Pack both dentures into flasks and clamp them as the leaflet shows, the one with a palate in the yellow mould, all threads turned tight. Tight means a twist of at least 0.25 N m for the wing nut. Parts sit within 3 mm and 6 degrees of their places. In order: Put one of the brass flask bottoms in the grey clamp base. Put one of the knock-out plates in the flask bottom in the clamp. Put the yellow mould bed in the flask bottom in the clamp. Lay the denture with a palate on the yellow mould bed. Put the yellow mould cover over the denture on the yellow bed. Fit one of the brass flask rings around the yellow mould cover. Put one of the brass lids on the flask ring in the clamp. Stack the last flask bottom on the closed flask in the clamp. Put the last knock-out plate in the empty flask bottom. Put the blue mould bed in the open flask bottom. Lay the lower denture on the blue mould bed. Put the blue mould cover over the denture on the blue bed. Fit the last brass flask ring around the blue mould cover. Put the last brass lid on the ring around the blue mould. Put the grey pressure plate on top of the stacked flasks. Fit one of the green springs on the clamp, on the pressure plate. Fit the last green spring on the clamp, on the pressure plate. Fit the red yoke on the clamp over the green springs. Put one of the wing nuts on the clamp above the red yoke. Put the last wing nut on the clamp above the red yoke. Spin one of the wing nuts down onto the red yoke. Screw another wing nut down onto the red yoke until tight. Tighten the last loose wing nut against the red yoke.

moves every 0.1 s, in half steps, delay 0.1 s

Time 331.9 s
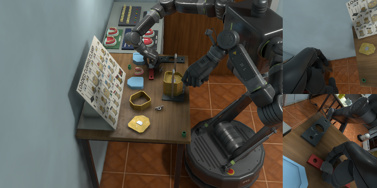C545 R510801610500600496600500497026t515525624i524566626m506567625r490541557l478541552e535731661 L550721480500600499593500537019t517477607i517429608m506457574r490460566l478461559e616716439

R517434475500502500500
R525418459500504500500r499501499l500500499
R533406445500504500500e492468494
R538398438500504500500e489464489
R539396437500506500500e486464483
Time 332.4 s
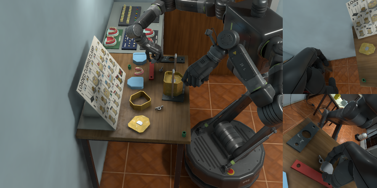C545 R515783601500600496600500495026t515525624i524566626m506567625r490542556l478542551e534724660 L550721480500600499593500537019t517477607i517429608m506457574r490460566l478461559e616716439

R539396437501506499500
R538398438501506499500
R539396437500504500500
R540398435500506500500e481460460
R543412430500506500500e481460454
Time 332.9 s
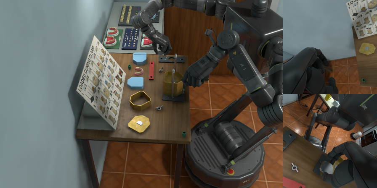C545 R524757585499600497600500490026t515525624i524566626m506567625r490542556l478542551e530715653 L550721480500600499593500537019t517477607i517429608m506457574r490460566l478461559e616716439

R548440420500506500500e479472447
R548492420500506500500e481494446
R540554435500506500500e485522459
R530596451499506499500e490542470
R525616462499504499500e493554476
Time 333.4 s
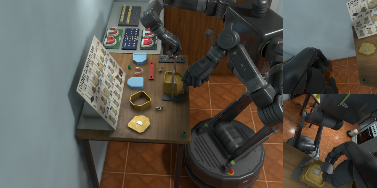C545 R535755567499600498599501485026t515525624i524566626m506567625r490542556l478542551e526716641 L551721480500600500593500537019t517477607i517429608m506457574r490460566l478461559e616716439

R519610471e496550479
R516602482500502500500e499548484
R510580490e502538493
R503558497
R501536501
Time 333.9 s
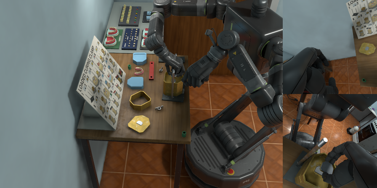C545 R538779561500600499598500483026t515525624i524566626m506567625r490542556l478542551e525726638 L551721480500600499593500537019t517477607i517429608m506457574r490460566l478461559e616716439

hold
hold
hold
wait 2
R500498503
hold
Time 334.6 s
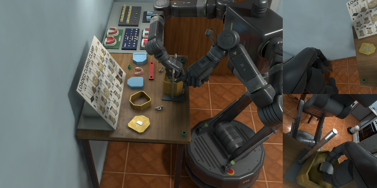C545 R538783562500600498598500483026t515525624i524566626m506567625r490542556l478542551e526728638 L551721480500600499593500537019t517477607i517429608m506457574r490460566l478461559e616716439

hold
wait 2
R503502503501500499500
R501506504
R501506501501498499500
R501504501
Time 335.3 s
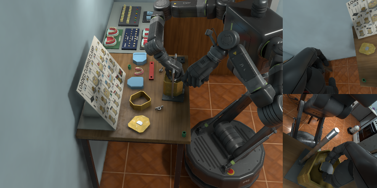C545 R538784562500600499599499483026t515525624i524566626m506567625r490542556l478542551e526728637 L551721480500600499593500537019t517477607i517429608m506457574r490460566l478461559e616716439

R501504501
R501504501
hold
R501498501
hold
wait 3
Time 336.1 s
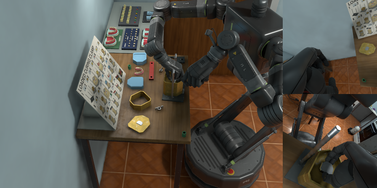C545 R538785562501600499599499483026t515525624i524566626m506567625r490542556l478542551e526729637 L551721480500600500593500537019t517477607i517429608m506457574r490460566l478461559e616716439

hold
Rt501506499i500497499m500497499
Rt500501500i500499500m500499500
Rt500499500i500501500m500501500
Rt500498500i500502500m500502500
Rt500498500i500503500m500503500
Rt500498500i500503500m500503500
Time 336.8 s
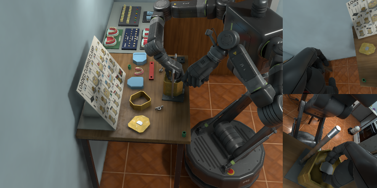C545 R538785562501600499599499484030t515523624i524568626m506569626r490542556l478542551e526729637 L551721480500600499593500537019t517477607i517429608m506457574r490460566l478461559e616716439

Rt500498500m500503500
Rt500498500m500503500
Rm500503500
Rm500503500
hold
Rm500504501
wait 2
R503490500
R501482501t500503500i500496499m500499500r500498510l501497509
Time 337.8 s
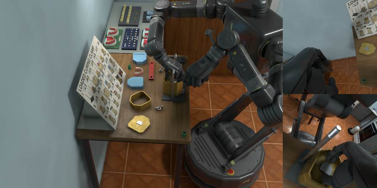C545 R538785562501600499599499483035t515521624i524571626m506571625r490542556l478542551e526728637 L550721480500600499593500537019t517477607i517429608m506457574r490460566l478461559e616716439

R500482503501502501500t500508500i500491500m500492500
R497492506501504501500t500512500i500488500m500488500
Rt500511500i500495500m500488500
Rt500503500i500495500m500494500
Rt500503500m500497500
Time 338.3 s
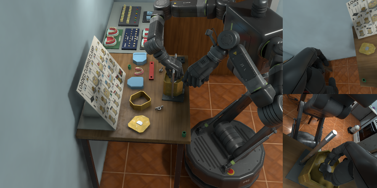C545 R537782563500600500598500482012t515533624i524560625m506560626r490540566l478539560e526728638 L551721480500600499593500537019t517477607i517429608m506457574r490460566l478461559e616716439

R501498501t500500499i500499500m500499500
Rt501506499i499497499m500496499r500500499l500501499
R501500501t500501500i500499499m500499499r500500501l501500500
R501502501501502501500t500503500i500497499m500498499r501500500
R503506500t500499501i500501501m500502501r500500501
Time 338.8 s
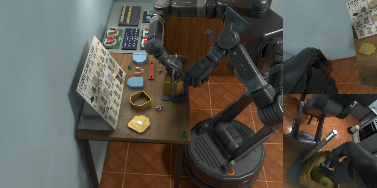C545 R537782563500600500598500482006t515535624i524557625m506556625r490540566l479539559e526728638 L551721480500600499593500537019t517477607i517429608m506457574r490460566l478461559e616716439

R503508500t500501500i500501500m500501500
Ri500501500
R501502501m500501500
R501498501
Ri500501501
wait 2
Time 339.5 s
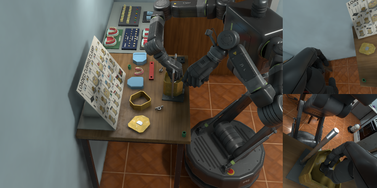C545 R538784562500600500598500481006t515536624i524557625m506558625r490540566l479539560e526728638 L551721480500600499593500537019t517477607i517429608m506457574r490460566l478461559e616716439

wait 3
R501500501499498501500
R501500499
R503500497500498500500
R503500497500496500500
R504500499
